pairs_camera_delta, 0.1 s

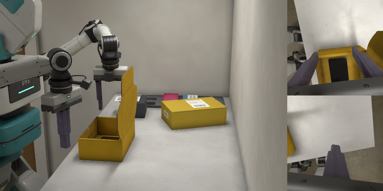R -237 145 1214, 1 96 28, -49 25 -84, 0. L -124 45 1606, 2 93 36, 99 3 -13, 86. Base. Camera 1411, -1 -96 -28

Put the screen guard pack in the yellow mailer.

R: position x=+0 y=+0 z=+0 rotation rx=-0.1 ry=+0.0 rz=+0.0 | L: position x=+9 y=-18 z=+54 rotation rx=+3.1 ry=-0.8 rz=-0.2
